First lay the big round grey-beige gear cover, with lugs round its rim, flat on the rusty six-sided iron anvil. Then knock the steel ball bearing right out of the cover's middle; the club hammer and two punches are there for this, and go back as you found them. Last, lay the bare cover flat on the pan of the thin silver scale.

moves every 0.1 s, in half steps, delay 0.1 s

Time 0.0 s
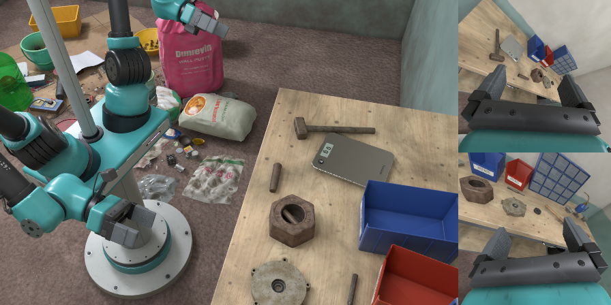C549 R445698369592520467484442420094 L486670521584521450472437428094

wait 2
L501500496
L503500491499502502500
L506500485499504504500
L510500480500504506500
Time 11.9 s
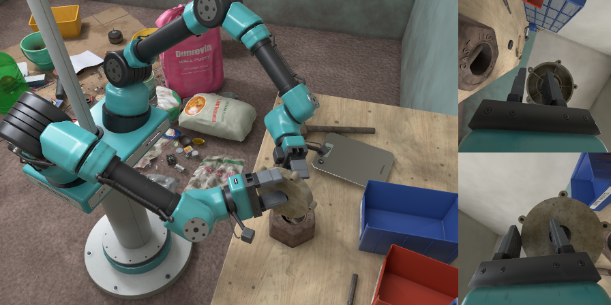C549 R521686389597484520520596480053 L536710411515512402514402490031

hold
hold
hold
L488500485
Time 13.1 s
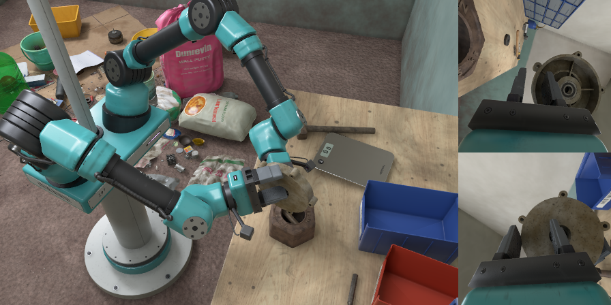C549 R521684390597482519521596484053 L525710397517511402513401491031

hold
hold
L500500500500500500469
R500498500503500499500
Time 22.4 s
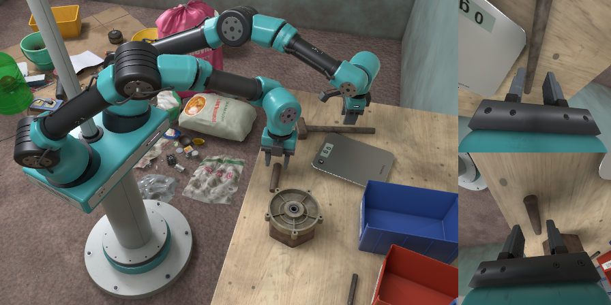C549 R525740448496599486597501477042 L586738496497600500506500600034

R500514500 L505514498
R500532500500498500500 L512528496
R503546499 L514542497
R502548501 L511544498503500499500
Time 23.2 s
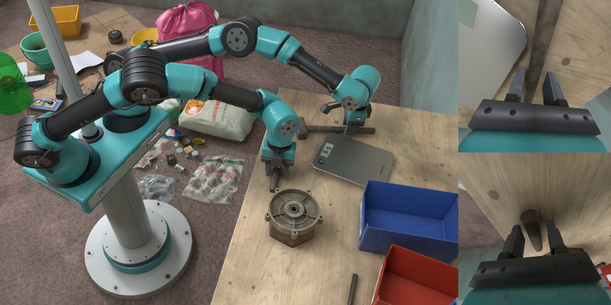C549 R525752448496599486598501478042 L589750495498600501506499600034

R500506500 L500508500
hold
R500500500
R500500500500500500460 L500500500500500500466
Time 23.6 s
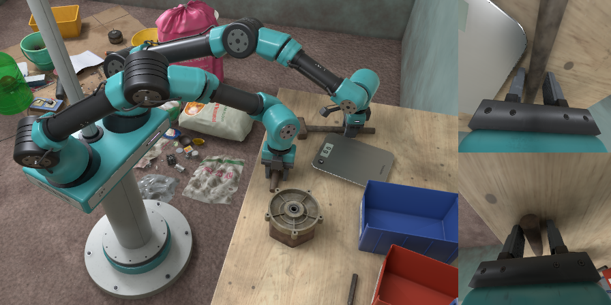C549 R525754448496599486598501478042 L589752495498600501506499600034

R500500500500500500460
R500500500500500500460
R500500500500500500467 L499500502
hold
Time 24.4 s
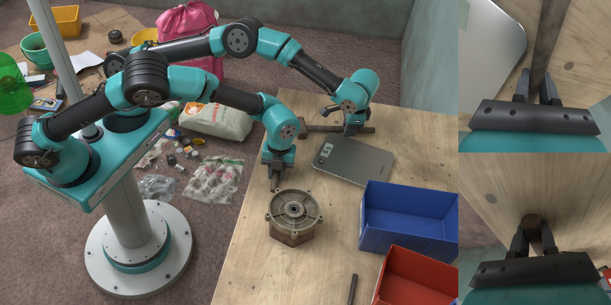C549 R525754448496599486598501478024 L589752495498600500505500600021

R500456500 L499486502473502498500
R499440502 L499482502467502498500
R499438502 L499480504463502497500
R500446500 L500480506460502498500
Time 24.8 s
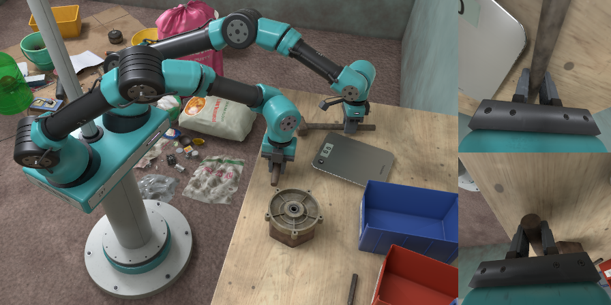C549 R525744448496599486598501478024 L589750495499598479505521598021

R500468500 L498480506460504498500
L498480506460504498500
L497480508460506498500
L497478509464506499500
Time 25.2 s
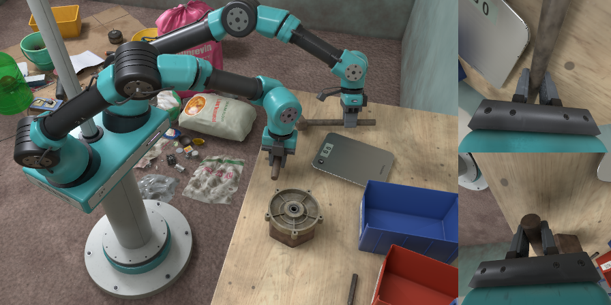C549 R525739448496599487598501478024 L589746496501588452507548588021

L495466509471504498500
R501498498498500499500 L493458508477504498500
L489454507486502503500
L491454507
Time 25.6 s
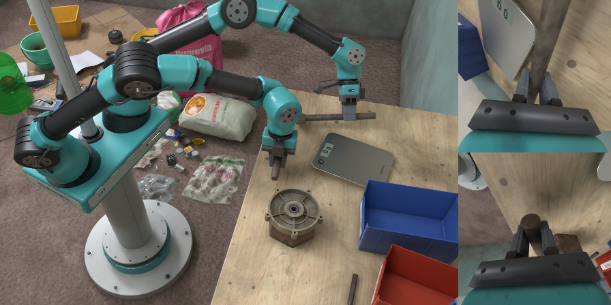C549 R525739448496599486598501478024 L588740498503577436512563576021

L492468504
hold
hold
R499486502506502496500 L490492492496496516500
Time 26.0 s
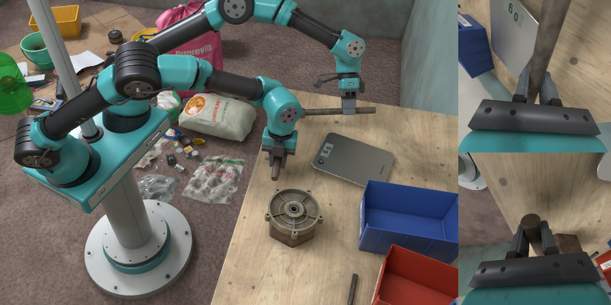C549 R525739448496599486598501478024 L587735498503576435511564576021

R500472504514504492500 L482486480495492526500
R503456503519508488500 L475482469495490530500
R502448505525510484500 L469478463496486533500
R502442505528510481500 L464476459495484537500
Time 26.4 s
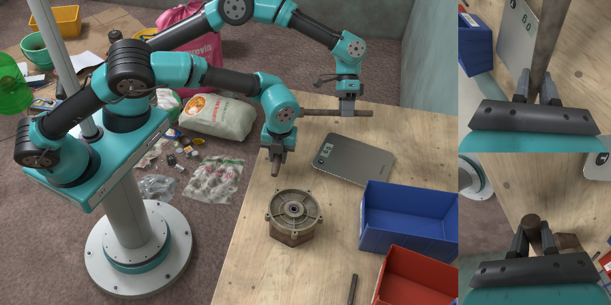C549 R526733449503600497596497474024 L583733493496574433496567574021

R502442505530510481500 L464474459492484538500
R503442503530510483500 L464476459492486538500
R502442501530510483500 L462474458495488537500
R505450493530512481500 L461474460497488537500
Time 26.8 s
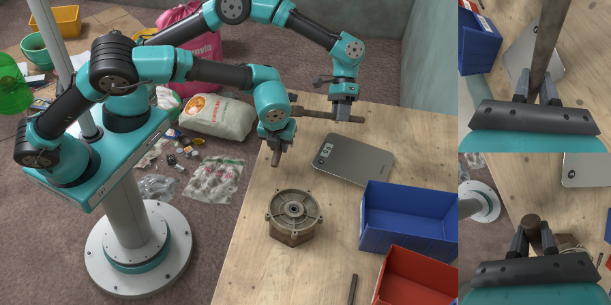C549 R526721450517597519593490465024 L575729484487569429470566569021

R504460482530512481500 L460472459496486539500
R505472470530510483500 L461472460496488539500
R506484460530510483500 L461472462496488539500
R509490452528510481500 L463470463496490539500
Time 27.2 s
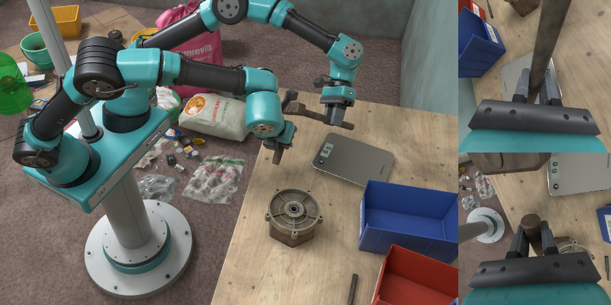C549 R528714445532587538588487454024 L567724475477563426447556564021

R509492448528512481500 L460468464496490539500
R507494445530512481500 L462470465499490538500
R507492447530510481500 L459468466501490539500
R507492447530510483500 L459468466501492539500
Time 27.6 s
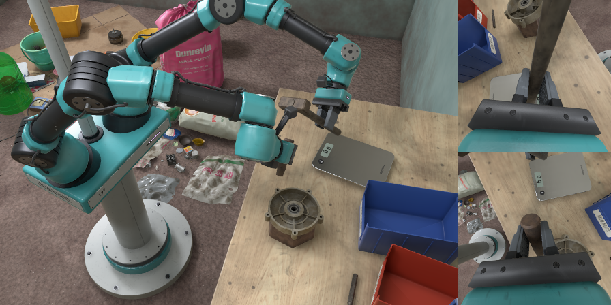C549 R530712434548571552582486444024 L559718466468555423428539558021

R507492447530510483500 L459468468501494539500
R507492445530512481500 L459468468501494539500
R507492445530512481500 L459466468501494539500
R507492447530510481500 L460466470503496537500
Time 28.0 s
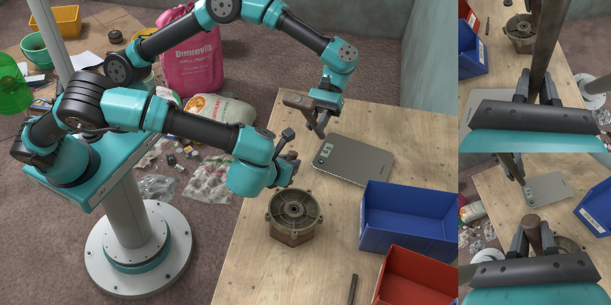C549 R531711423561550561575489434024 L549712459458547422417515554021

R507492445528510481500 L460466470503496537500
R507492445528510483500 L457466471503496537500
R506494449528510483500 L458466474504498536500
R505502457525510486500 L458466474504500536500
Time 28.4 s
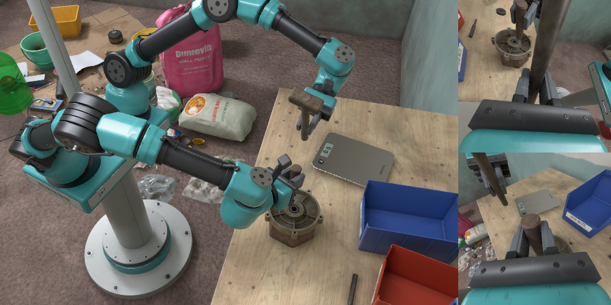C549 R533709411571528565568495427024 L541705452449537422415489551021

R504510465519508490500 L458464474506500536500
R503518480511504493500 L460464477506500534500
R501520492 L460462477506500534500
R499512497 L460462477507502533500
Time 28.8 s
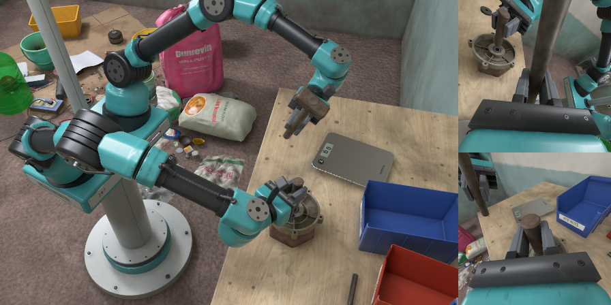C549 R534712405576515563564499423024 L532698447441527424421462548021

L459464478507504533500
L458464480507504533500
R499498502501500498500 L458462480509504533500
L458462482510506531500
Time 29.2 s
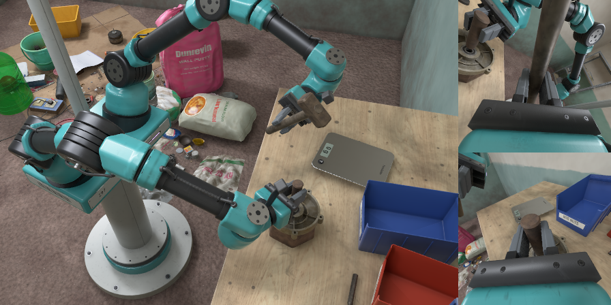C549 R534713405576515563564499423024 L522691442433517428436438545021

L459464483510506531500
R500498500 L459462483510506529500
L459462485510508529500
L460462487509508527500
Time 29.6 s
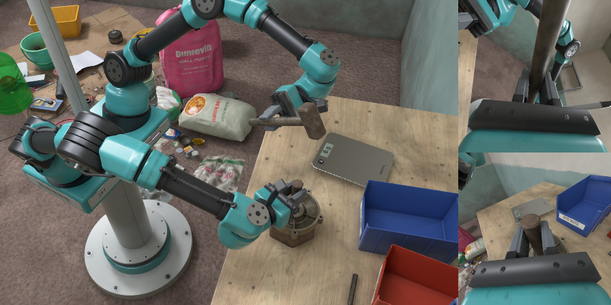C549 R534713405576514563564499423024 L513684438427508432456419538021

L464466489508508524500
L469470491507506522500
L477476492505504517500
L487484495
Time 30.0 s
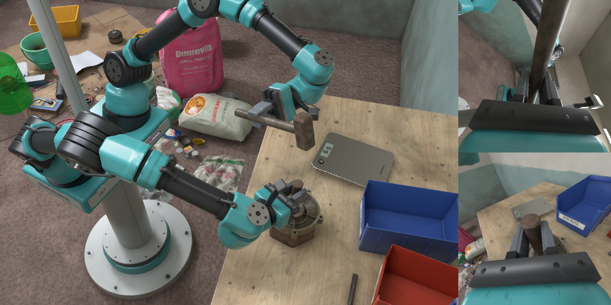C549 R534713405576514563564499423024 L506678436423499436476408531021

L496492499493502495500
L500496500492500493500
hold
L500496500493500495500
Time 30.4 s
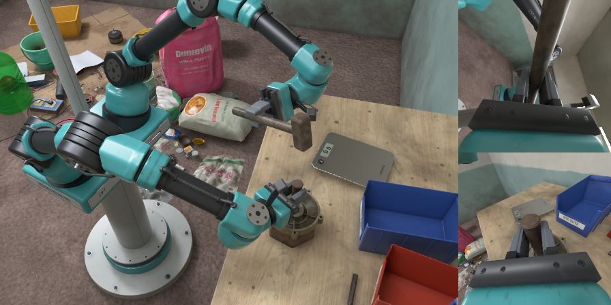C549 R534713405576514563564499423024 L505677435422498437477408531021

hold
L500496500493500495500
hold
hold
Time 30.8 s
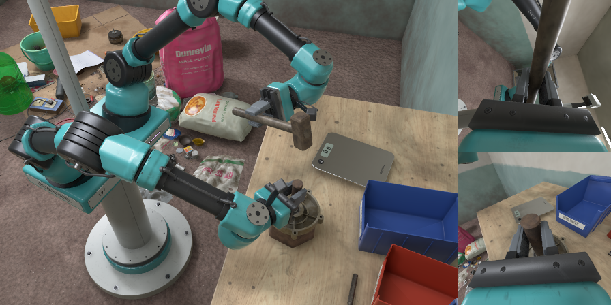C549 R534713405576514563564499423024 L505677435422498437476408532021

R499504502502500501500 L499494497496500494500
R501510503
R501514503502500501500 L500492496
R501514503502500501500 L500492496493498495500
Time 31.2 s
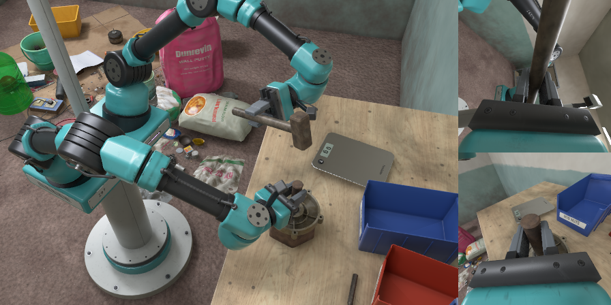C549 R534715405576514564564499423024 L505676435422499437475409532021

R499512502
R500508500 L500496500495500496500
hold
R500506500
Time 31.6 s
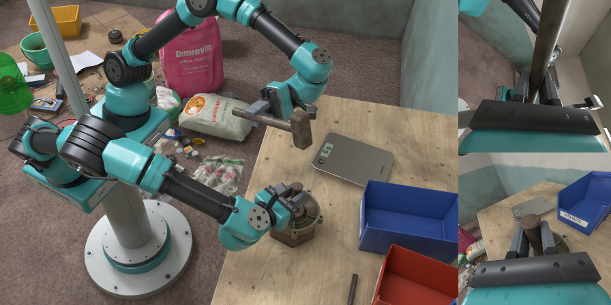C549 R534716406576514564564500423024 L505676434423500437474409532021

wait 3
L501520498501500503500
L501630498531500526500
L501732498559500549500
L500598500522502521500
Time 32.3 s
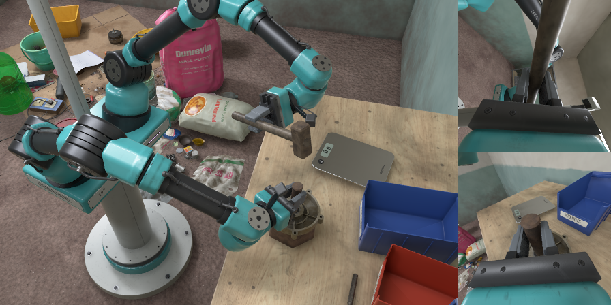C549 R534716406576513564564500423024 L505687434423500437482404522021

L500352500458500463500
L498380499475500476500
L497592501527500520500
L503658497539500534500
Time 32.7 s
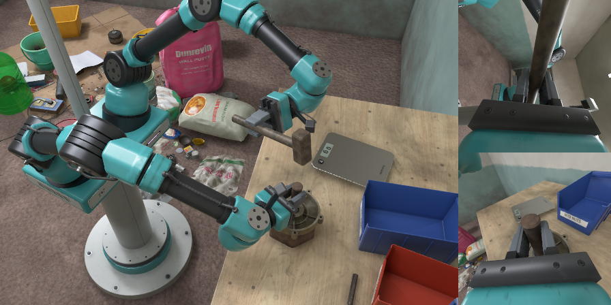C549 R534716406576514564564500423024 L504684434422500437480405525021

L499444502483500489500
L500340500461500466500
L497494501502500501500
R501504498 L501674498544500536500
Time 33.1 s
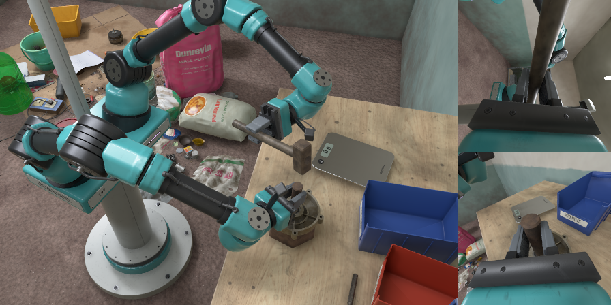C549 R534716406576514564564500423024 L505685434422500437480405525021

L500550500511500510500
R497504501 L499332502456500464500
L499416502482500485500
L498636499536500528500
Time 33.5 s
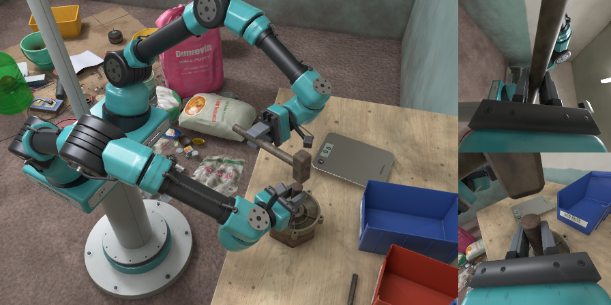C549 R534717405576514564564500423024 L505688434422499437482404523021

L503634497532500529500
L499400502472500479500
L497358501475500476500
L496542500508500507500
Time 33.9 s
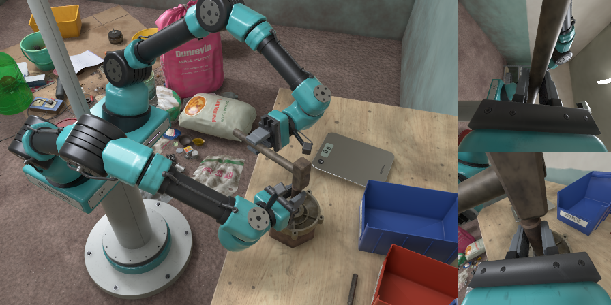C549 R534717405576514564564500423024 L505694434423499437487402517021

R503504499 L503672497542500537500
L502506501499500502500
L499336502458500463500
L497452501494500493500
